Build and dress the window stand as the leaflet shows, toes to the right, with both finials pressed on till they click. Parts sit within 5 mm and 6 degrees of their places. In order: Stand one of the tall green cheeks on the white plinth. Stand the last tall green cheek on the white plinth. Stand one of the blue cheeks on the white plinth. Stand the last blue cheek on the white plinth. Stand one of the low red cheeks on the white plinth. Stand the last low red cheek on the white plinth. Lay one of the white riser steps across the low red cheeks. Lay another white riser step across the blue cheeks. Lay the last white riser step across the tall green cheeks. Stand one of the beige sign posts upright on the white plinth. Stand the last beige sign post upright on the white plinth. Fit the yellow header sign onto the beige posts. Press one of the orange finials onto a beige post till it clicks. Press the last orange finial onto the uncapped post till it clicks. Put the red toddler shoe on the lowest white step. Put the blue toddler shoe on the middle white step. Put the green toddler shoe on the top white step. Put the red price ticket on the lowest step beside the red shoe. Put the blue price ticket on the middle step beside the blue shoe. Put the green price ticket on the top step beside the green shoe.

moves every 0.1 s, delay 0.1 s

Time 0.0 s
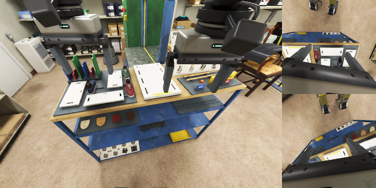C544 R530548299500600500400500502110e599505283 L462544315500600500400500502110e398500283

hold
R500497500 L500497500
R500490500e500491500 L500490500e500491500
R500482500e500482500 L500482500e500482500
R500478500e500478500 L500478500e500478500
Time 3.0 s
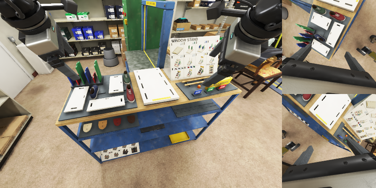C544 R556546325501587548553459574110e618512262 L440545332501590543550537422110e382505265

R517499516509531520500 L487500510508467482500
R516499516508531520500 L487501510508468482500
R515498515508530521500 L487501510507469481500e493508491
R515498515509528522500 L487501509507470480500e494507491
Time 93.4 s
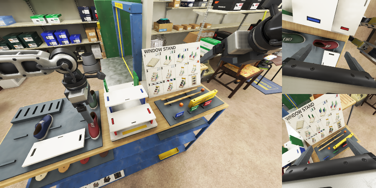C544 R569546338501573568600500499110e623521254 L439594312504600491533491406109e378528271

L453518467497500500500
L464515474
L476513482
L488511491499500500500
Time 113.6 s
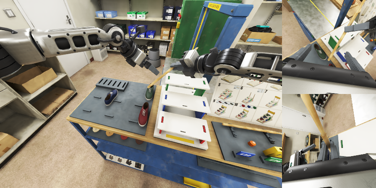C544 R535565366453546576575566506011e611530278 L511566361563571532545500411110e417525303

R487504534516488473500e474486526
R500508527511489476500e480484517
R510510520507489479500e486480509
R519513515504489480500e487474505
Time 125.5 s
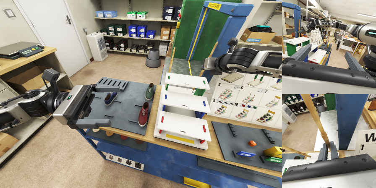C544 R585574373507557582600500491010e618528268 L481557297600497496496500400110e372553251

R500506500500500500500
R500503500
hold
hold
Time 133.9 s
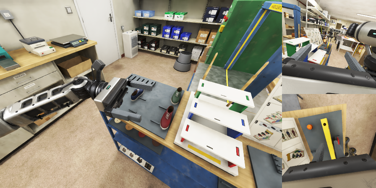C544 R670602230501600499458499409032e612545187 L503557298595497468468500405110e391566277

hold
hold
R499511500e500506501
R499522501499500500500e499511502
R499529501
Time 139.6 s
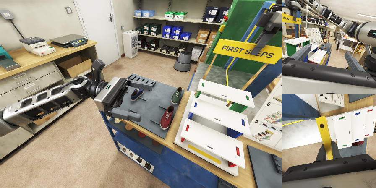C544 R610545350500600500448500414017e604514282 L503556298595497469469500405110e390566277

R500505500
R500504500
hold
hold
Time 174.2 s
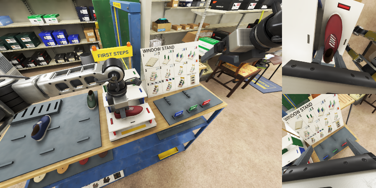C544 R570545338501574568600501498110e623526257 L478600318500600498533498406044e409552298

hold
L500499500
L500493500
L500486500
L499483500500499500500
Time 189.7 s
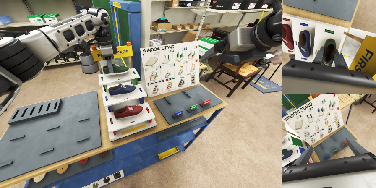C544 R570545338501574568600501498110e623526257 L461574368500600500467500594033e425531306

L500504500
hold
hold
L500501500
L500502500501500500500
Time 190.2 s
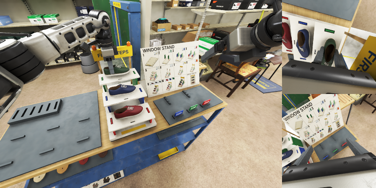C544 R570545338501574568600501498110e623526257 L461575368500600500467500594033e425531306

L501502501
L501502501
L501503501501500500500
L500504500
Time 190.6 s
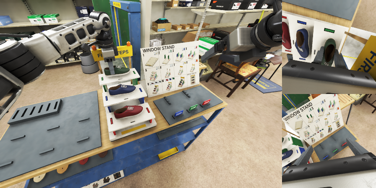C544 R570545338501574568600501498110e623526257 L461576368500600501467499594033e424532306

L500505500
L500504500
L499503500
hold
hold
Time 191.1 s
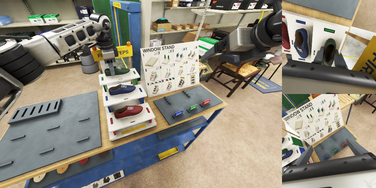C544 R570545338501574568600501498110e623526257 L461577368501600502467499594033e424533306

L500500500500500500500
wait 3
R505509501498498499460 L500500500500500500511
R510520501496495498460 L500499500
R517534502494492497472 L500493500500500501500
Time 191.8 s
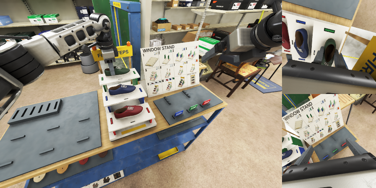C544 R571547338500575566600500500077e624528256 L461577368501600502467499594044e424533306

R524543502493490496500 L500486500
R528549502491488497500 L499482499500501501500
R529551502490487498500 L498482497501504500500
R528552503491488498500 L494484494504511500500
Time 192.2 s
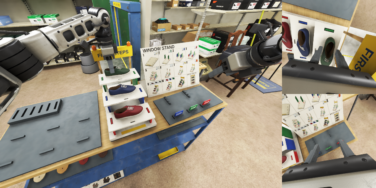C544 R582567339493583556599497517064e626533249 L461571368500600502468498595044e424529306

R526553503492489499500 L488487490506519501500
R524553504493489500500 L483488486508528503500
R522551505494490500500 L481487483510534504540
R517543504496492499500 L480486482512535506540
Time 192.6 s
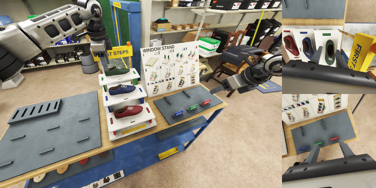C544 R593590340485589543594499534064e626537249 L455565363500599513502487599044e409528300

R511533504497495499500e498503509 L479486481512535507540
R506520504e498500507 L479486481511535509528
R501510503500499500500 L479486482511535511500
L480486482511533512500
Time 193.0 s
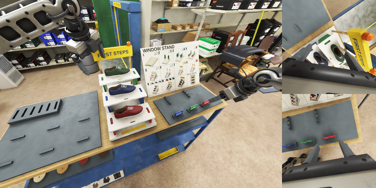C544 R597603342483591539592500540064e625538253 L446559355500595532554474580110e393528289

L480486482511532513500
L480485483511531514500
L481485483511529515500
R500500501 L482485483511528517500
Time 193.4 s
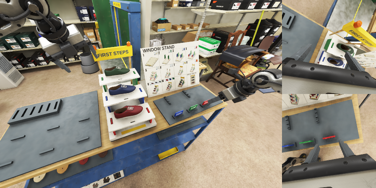C544 R597604342483591539592500540064e625538253 L437552347501588548589478539110e382528277

L484485484511527517500
L487489487509522515500
L491492491506515511500
L496496495502507505500
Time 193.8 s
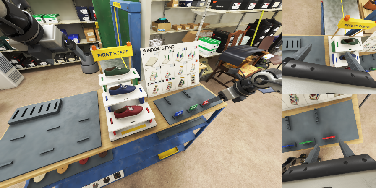C544 R597604342483591539592500540064e625538253 L430546340501579561600497502110e375528266

L499499499500502501500
L500500500500500500500
hold
R500501500
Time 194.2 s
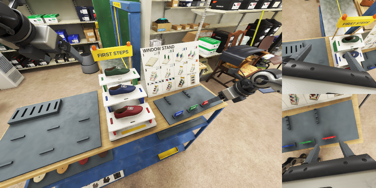C544 R597604342483591539592500540064e625538253 L430546340501579562600500498110e375528265

R498509505500501500500
R497518509
R496525512499501500500
R496526512
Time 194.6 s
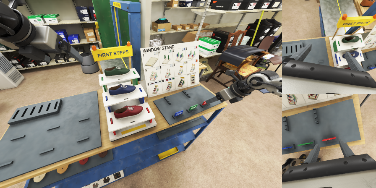C544 R596609345483591539592500539064e623540258 L430546340501579562600500498110e375528265

R496520508
R498511504500500500460
R499504502501500500460
R500502501501500500460
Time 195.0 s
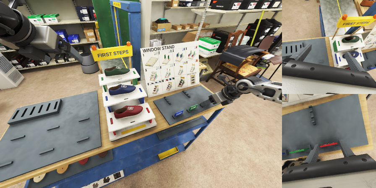C544 R595616348483591538592501539049e621542261 L430546340501579562600500498110e375528265

R500501500500500500490
R500501500500500499490
R500501500500500499490
hold
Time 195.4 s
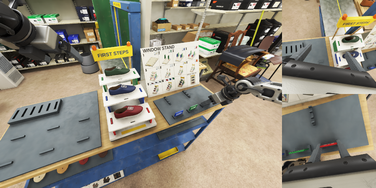C544 R595616348484591539592500539049e621542261 L430546340501579562600500498110e375528265

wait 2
R500496500
R499490500
R494485498499501500500
R486483494 L500500500
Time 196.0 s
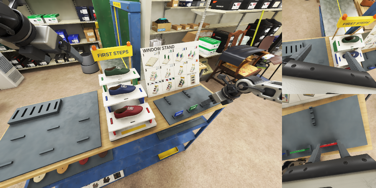C544 R594614348484591538592500539049e622541261 L430546340501579562600500498110e375528265

R474480489499501498500
R462475484498502497500
R453473481497503497500
R449474480497502497500e495491513
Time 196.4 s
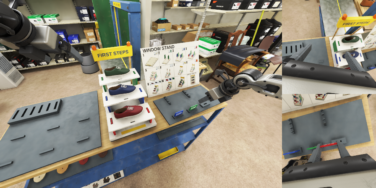C544 R581604342488592537593498536049e622538261 L430546340501579562600500498110e375528266

R447479479498501497500e491490520
R445485478498501498500
R443493478499500498500
R442498478
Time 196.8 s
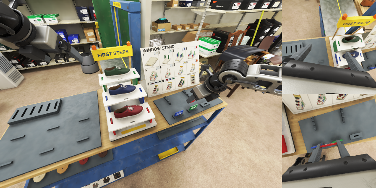C544 R557595333493594535594495534049e616535272 L430545340501579562600500498110e375528266

R441501478501500500500
R441501479501500501500
R441500479501500502500e462501537
R441499479501500503500e458501535 Le500497499
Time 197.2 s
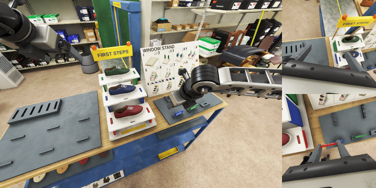C544 R531595324493593536594494535049e602537288 L430545340501579562600500498110e375528266

R441498479502500503500e454505532
R441498479502501504500e448505529 Le500498499
R444500480501501504500
R449500482501500503500
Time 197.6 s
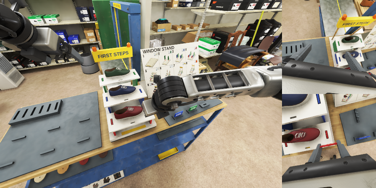C544 R505595315489592538594497534049e580539301 L430546340501579561600500498110e375528265

R461500486501500503500
R475504490
R488506496
R497507500
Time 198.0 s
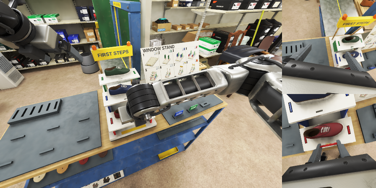C544 R490596310486591539594500534049e567541305 L430545340501579562600500498110e375528265

R500505500
R501503500
hold
R500501500
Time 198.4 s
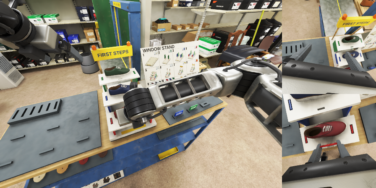C544 R490598310486591539594500534049e567542305 L430545340501579562600500498110e375528265

hold
hold
R500497500
R501495500
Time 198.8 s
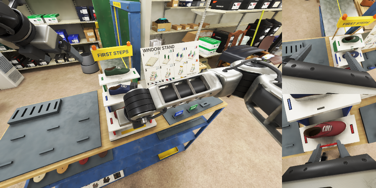C544 R489597310486591539594500534049e567542305 L430545340501579562600500498110e375528265

hold
hold
R500500500
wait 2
R500502500
R500504500
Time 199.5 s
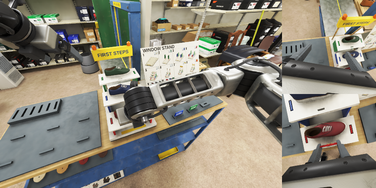C544 R490597310486591539594500534049e568542305 L430545340501579562600500498110e375528265

R500506500
R500506500
R500505500
R500505500
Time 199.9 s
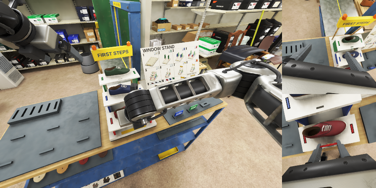C544 R490599310486591539594500534049e568543304 L430545340501579562600500498110e375528265

R500505500
R500503500
R500501500
hold
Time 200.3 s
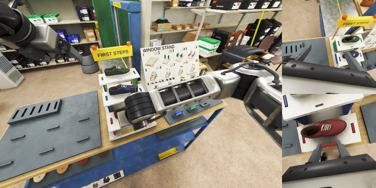C544 R490601310486591539594500534049e568544304 L430545340501579562600500498110e375528265

hold
R500500500501500500511
hold
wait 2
R500496498
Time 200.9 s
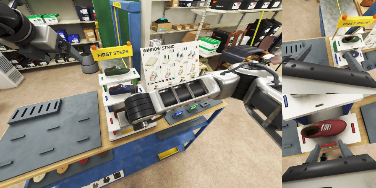C544 R490601310486591540594500534060e567544304 L430545340501579562600500498110e375528265

R502489495
R504486494
R506486496e505489500
R513490499500500500504
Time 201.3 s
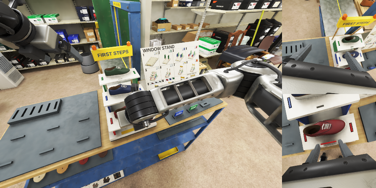C544 R491596308486591540594500534060e569541304 L430545340501579562600500498110e375527265

R524495503500499500500
R538500509
R549502513500498500500
R554503514
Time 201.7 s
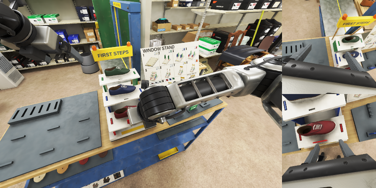C544 R504595310485590540594500535064e587540298 L430546340501579562600500498110e375528265

R553504514500498500500e556494465
R551505514500498500500
R551507513
R552509513
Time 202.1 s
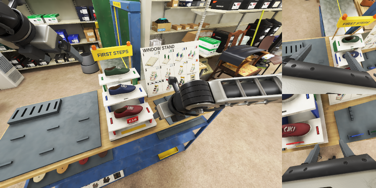C544 R527596316484590540593500538064e609538281 L430545340501579562600500498110e375527265

R552510513
R544511512500499499500
R532510509e513497477
R519508507
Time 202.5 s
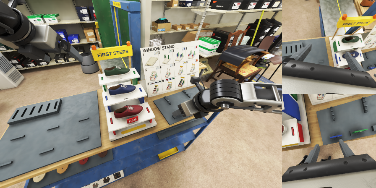C544 R548601321484591539592500539064e620538265 L430545340501579562600500498110e375527265

R507507505
R500506503
hold
hold
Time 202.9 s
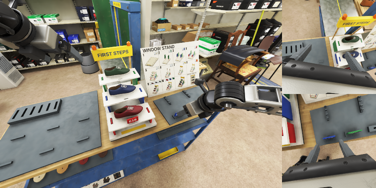C544 R551604323484591539592500539064e620538265 L430546340501579562600500498110e375528265

R500500500
hold
R499505502
R498514507
R496522510
